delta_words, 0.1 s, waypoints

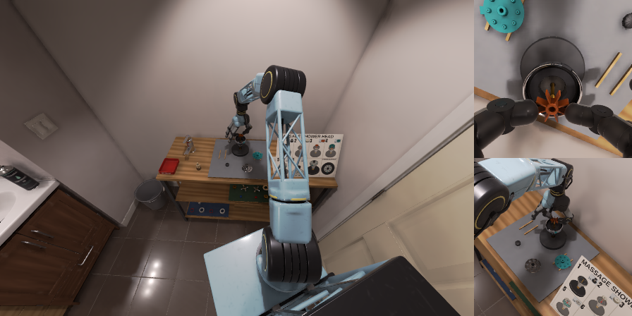R 26 731 907, -1 100 2, -93 0 -38, 27, tips 0 -28 158, 30 95 176, 0 23 160, -30 95 176. Camera 908, 0 73 68, 100 0 0

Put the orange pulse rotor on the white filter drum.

R down 7 cw 1 close 14t500507497i500500500m500490496r500500500
